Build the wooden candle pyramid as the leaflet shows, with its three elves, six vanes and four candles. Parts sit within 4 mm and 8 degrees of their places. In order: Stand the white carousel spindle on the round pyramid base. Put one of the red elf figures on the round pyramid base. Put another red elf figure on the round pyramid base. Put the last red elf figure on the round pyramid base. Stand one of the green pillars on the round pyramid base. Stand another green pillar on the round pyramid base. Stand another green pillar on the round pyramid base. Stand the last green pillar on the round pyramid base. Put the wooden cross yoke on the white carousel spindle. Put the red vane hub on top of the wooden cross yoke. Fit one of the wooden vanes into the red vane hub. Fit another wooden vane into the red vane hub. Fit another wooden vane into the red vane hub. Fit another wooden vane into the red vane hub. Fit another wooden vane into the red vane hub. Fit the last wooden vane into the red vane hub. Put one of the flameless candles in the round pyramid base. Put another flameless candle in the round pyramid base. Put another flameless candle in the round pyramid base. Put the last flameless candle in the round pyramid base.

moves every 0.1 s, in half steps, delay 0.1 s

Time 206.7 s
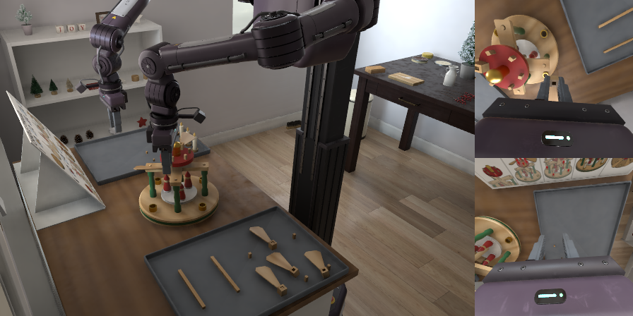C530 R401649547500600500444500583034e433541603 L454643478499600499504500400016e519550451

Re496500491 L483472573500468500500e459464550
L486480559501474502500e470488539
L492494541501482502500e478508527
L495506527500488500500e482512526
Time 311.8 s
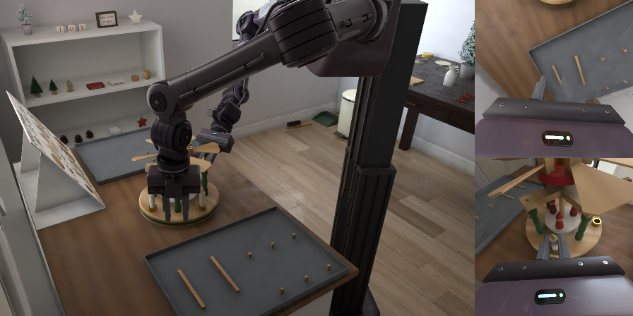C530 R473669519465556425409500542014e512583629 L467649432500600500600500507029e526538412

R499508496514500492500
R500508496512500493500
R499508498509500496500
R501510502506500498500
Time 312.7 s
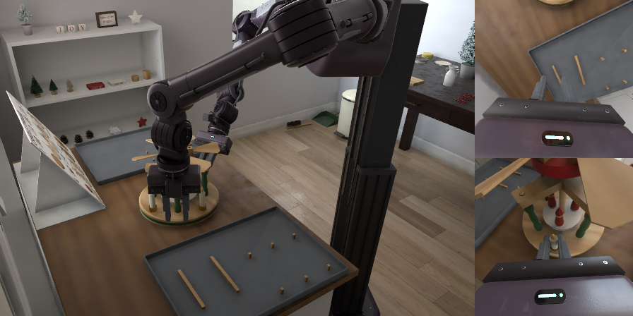C530 R472672518467565431410500543014e509583627 L467649432500600500600500507029e526538412

hold
hold
hold
hold
hold
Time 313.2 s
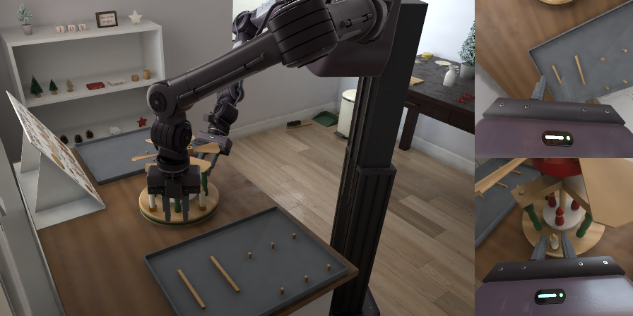C530 R472672518468565431410500543028e509583626 L467649432500600500600500507029e526538412

hold
R510482520
R517466539498500501504
R508458555498502501500
R493460567496502501500
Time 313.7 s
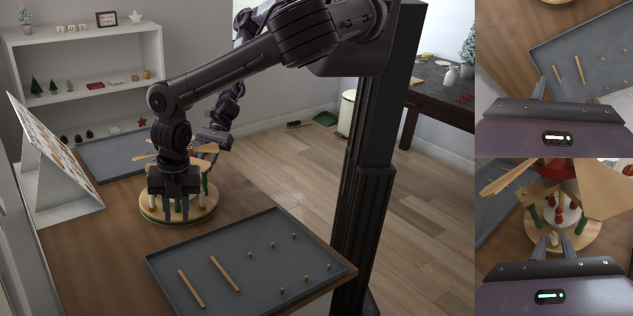C530 R474668523467565431410500543028e512578634 L467649432500600500600500507029e526538412

R477474581494504502500
R469488593494506502500
R464494597493506505500
R463496600493506505500e527470531
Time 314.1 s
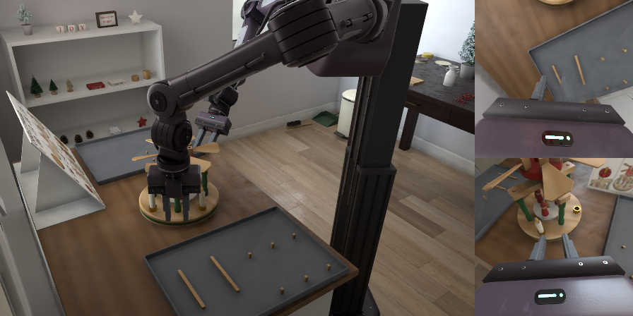C530 R468663542464562430411500546032e519570645 L467649432500600500600500507029e526538412

R463496600494506502500
R462496598494506502500
R464496597493506505500
R467496598493506505500
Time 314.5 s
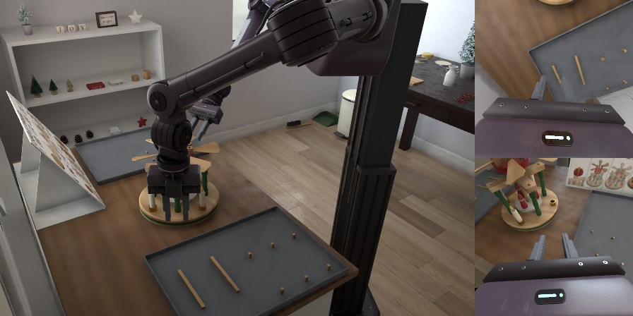C530 R460662561460558429413500550032e524566649 L467649432500600500600500507029e526538412

R465496599495506504500
R465496599495506504500
R465498594495506504500
R468500589495506504500
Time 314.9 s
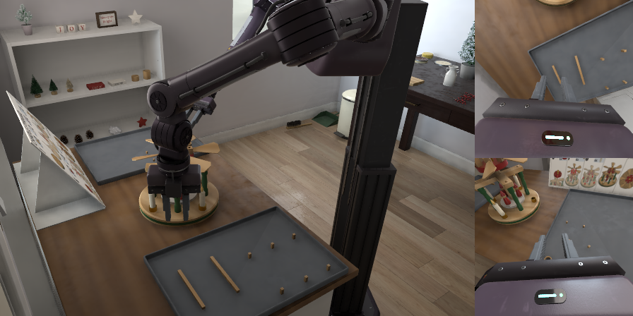C530 R452662583455553429416500554032e528563652 L467649433500600500600500507029e526538412

R472504573495504504500
R481510556496504501500
R489514532
R496518512
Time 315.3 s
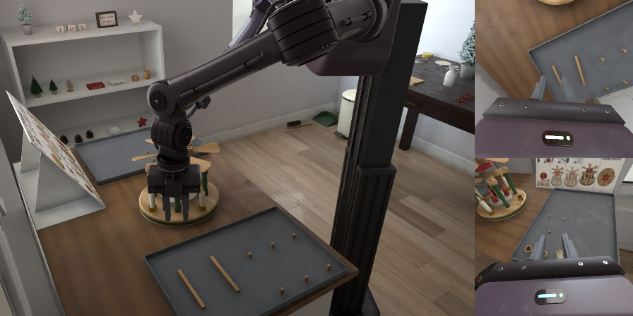C530 R445663601451550429418501557032e528566651 L467649433500600500600500507029e526538412

R501512502
hold
hold
hold
hold
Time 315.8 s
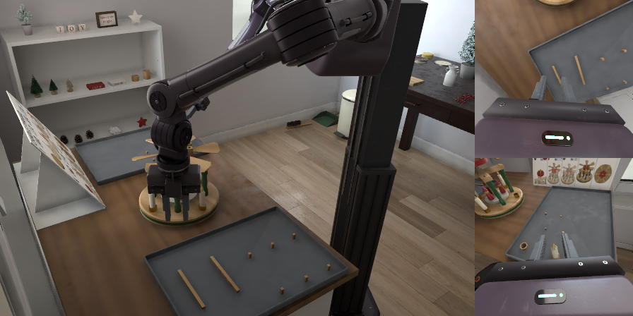C530 R445666602451550429418500557032e528568650 L467649433500600500600500507029e526538412

R501498497
hold
hold
hold
R503516497501500502500
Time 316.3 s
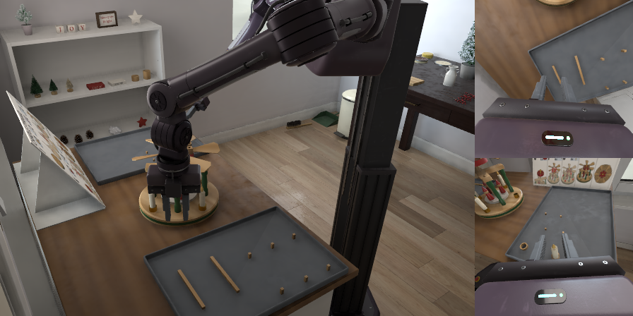C530 R444666602451550429418500557032e528568650 L467649433500600500600500507029e526538412

R505536496
R503542497
R501540497
R502530499
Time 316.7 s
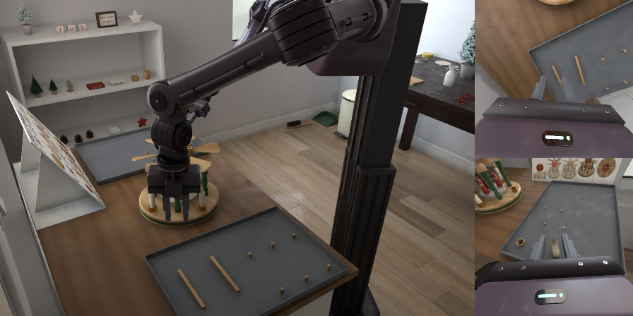C530 R445674601451550429418500557032e525575646 L467649433500600500600500507029e526538412

R504520500
hold
R502500499
hold
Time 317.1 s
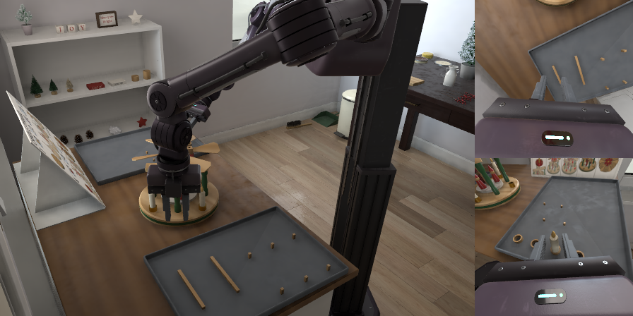C530 R445677601451550429418500557032e525577644 L467649433500600500600500507029e526538412

R502498499500500500468
hold
hold
R502498499
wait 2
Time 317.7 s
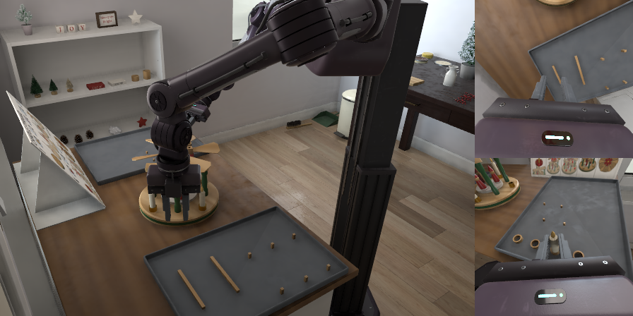C530 R445677601451550429418500557015e525577644 L467649433500600500600500507029e526538412

hold
hold
R502478499
R500458496
R495458470498494501500
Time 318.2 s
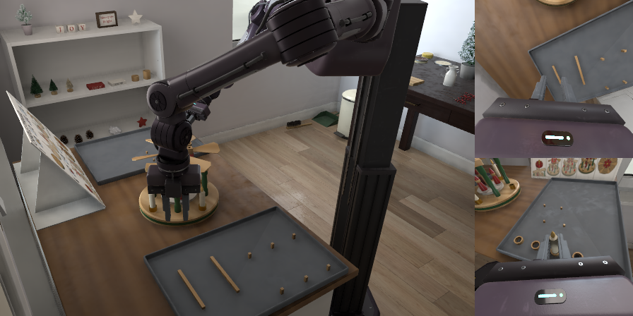C530 R445673601450550429418500557014e526573647 L467649433500600500600500507029e526538412

R490470440496488501500
R483476416495484504500e464500479
R478482403495482504500
R478484397494482502500
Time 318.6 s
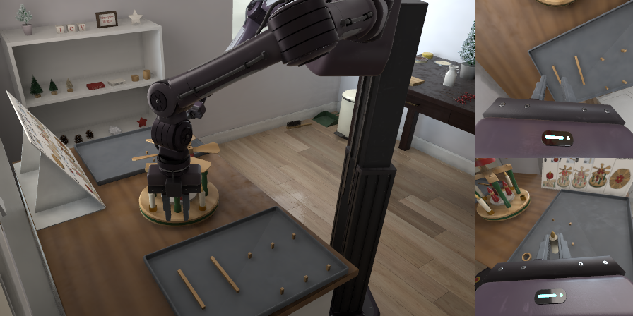C530 R441668584458546422412500547014e520573643 L467649433500600500600500507029e526538412

R481486398494482502500
R482486402495482504500
R481484400495482504500
R480486403494482502500
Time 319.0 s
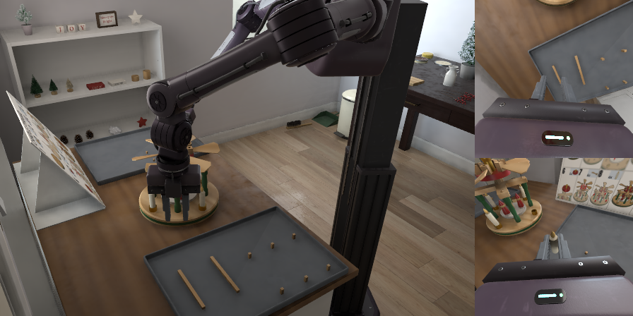C530 R436665561469542415406500534014e511576634 L467649433500600500600500507029e526538412

R480486401494482502500
R481490400496482501500
R484492401496484501500
R498502411496488501500
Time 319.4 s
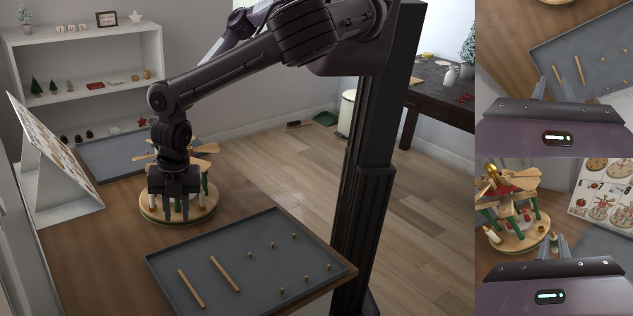C530 R432663539481538410402500521014e502580619 L467649432500600500600500507029e526538412

R514512420
R521512432
R520504445500500500500
R517500459
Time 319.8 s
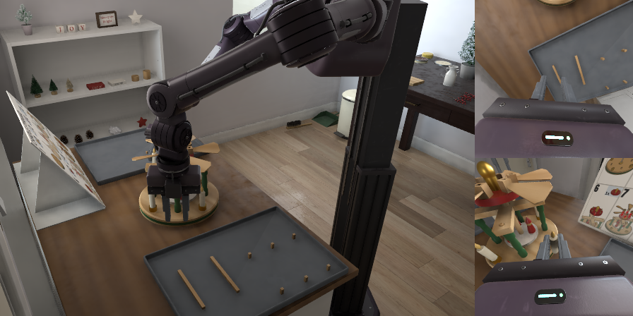C530 R435665523483537409402500518014e500584611 L467649432500600500600500507029e526538412

R516500468
R513500478
R511500483
R507498491
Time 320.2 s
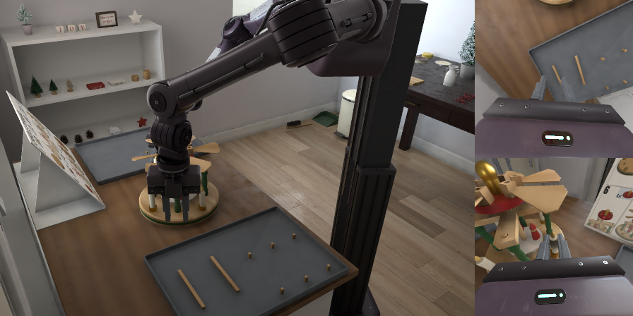C530 R438666517483538409402500518014e500584609 L467649432500600500600500507029e526538412

hold
hold
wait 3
R501498504
hold
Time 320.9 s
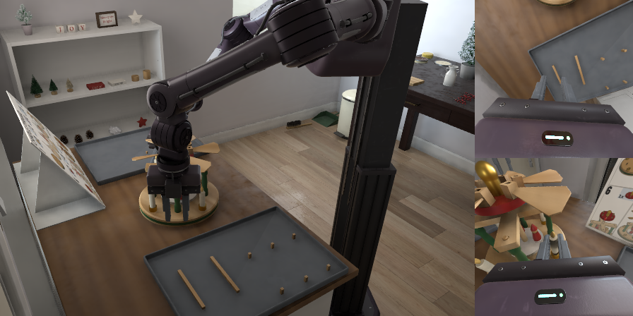C530 R438666516483538409402500518014e500584609 L467649432500600500600500507029e526538412

hold
hold
R503498503
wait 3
R503498501
R504502500
R504506499
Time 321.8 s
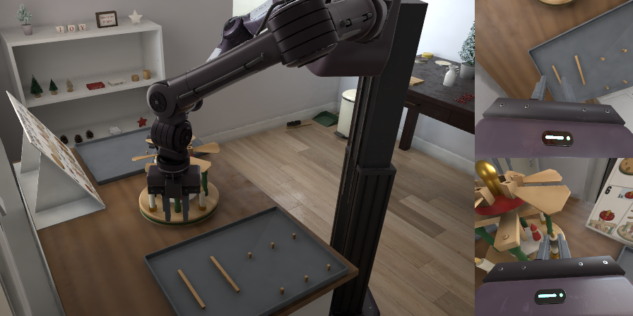C530 R438666516483538409402500518014e500585609 L467649432500600500600500507029e526538412

R503506501
R501504504
R503504501503500501500
R502504499506500500500
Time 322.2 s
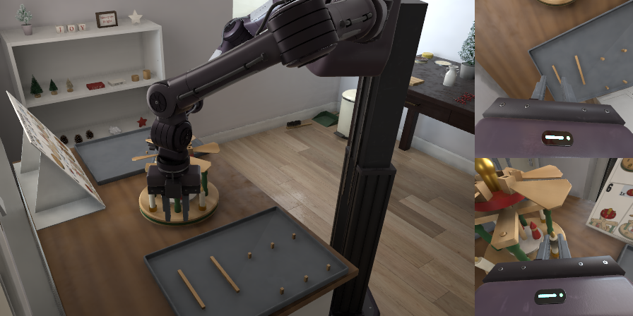C530 R438668516483538409402500518014e500585608 L467649432500600500600500507029e526538412

R501506497512500498500
R501510497516500496500
R501508497516500496500
R502508499512500498500
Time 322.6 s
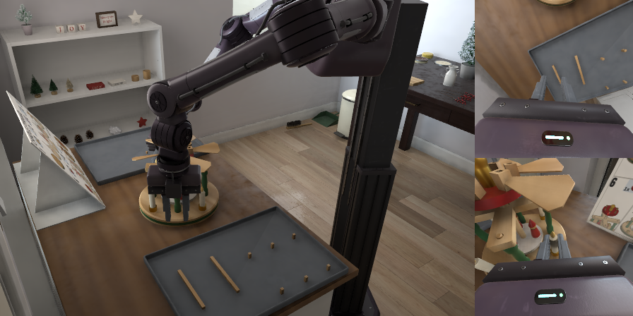C530 R438669515483545412402500518014e499583607 L467649432500600500600500507029e526538412

R503508501
R503506503
R503502503
hold
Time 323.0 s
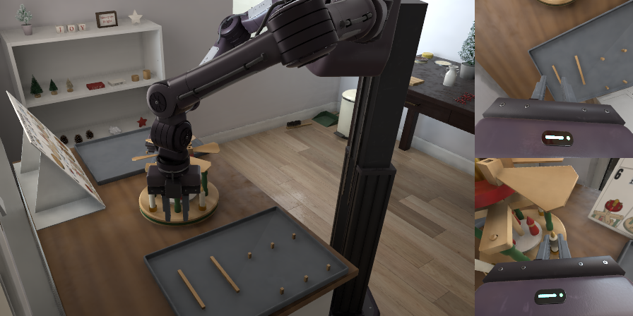C530 R438671515484550415402500518014e498582606 L467649432500600500600500507029e526538412

hold
R503500501500500500514
hold
hold
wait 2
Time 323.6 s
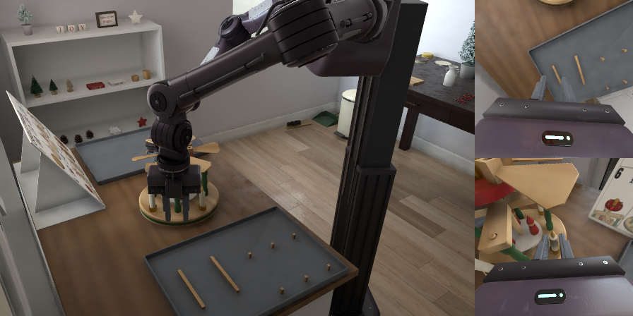C530 R438672515484550415402500518028e498583605 L467649432500600500600500507029e526538412

hold
R503496503
hold
hold
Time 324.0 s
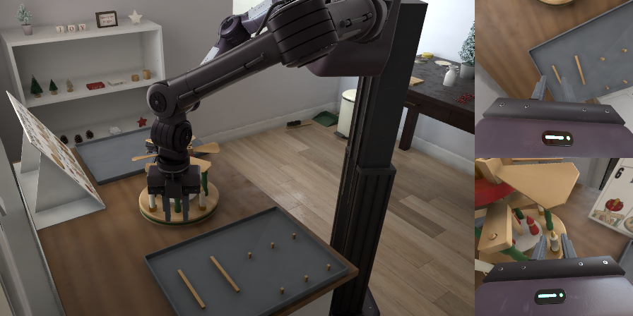C530 R438672515484550415402500518028e498583605 L467649432500600500600500507029e526538412

hold
R506486521
R507474540500500500540
R493468556500500500540
R481466563500500500540
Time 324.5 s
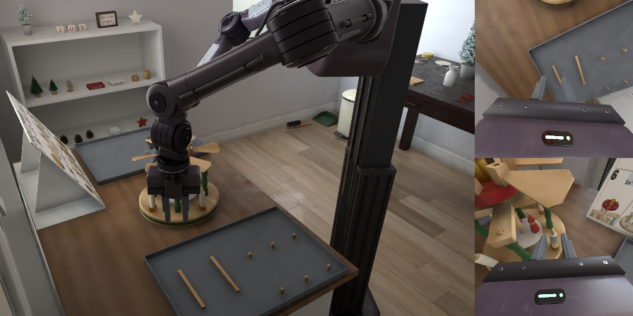C530 R438669519484550415402500519028e498580611 L467649432500600500600500507029e526538412

R464466563500500500540
R455468558500500500528
R459472550
R469476542
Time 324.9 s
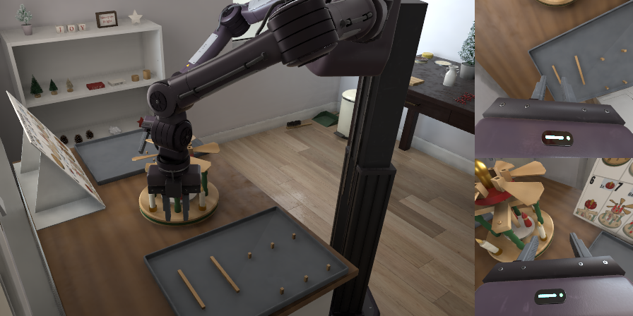C530 R431662532484550415402500519069e497575617 L467649432500600500600500507029e526538412

R478482532
R486488520
R495494510
hold
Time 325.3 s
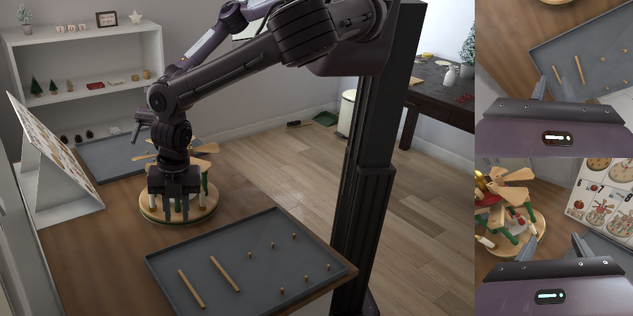C530 R425659539484550415402500519070e497572617 L467649432500600500600500507029e526538412

hold
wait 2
R502498499
hold
hold
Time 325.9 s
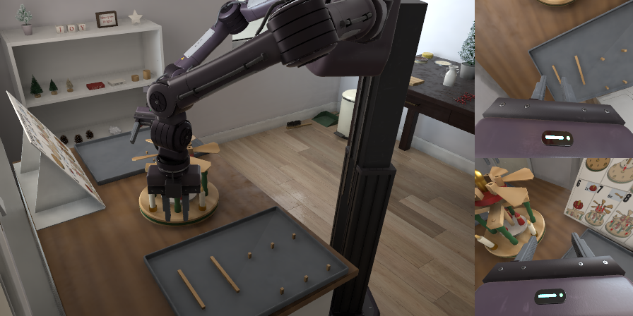C530 R424658539484550415402500519070e497573617 L467649432500600500600500507029e526538412

hold
hold
hold
hold
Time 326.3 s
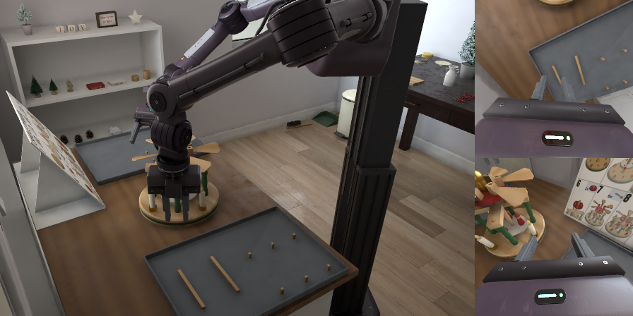C530 R424659539484550415402500519070e496573617 L467649432500600500600500507029e526538412

hold
hold
hold
hold
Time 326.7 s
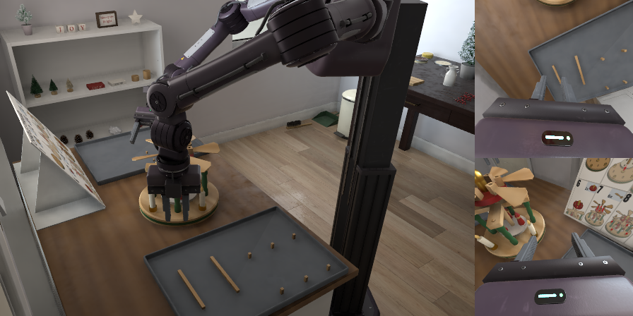C530 R424659539484550415402500519070e496573617 L467649432500600500600500507029e526538412

done
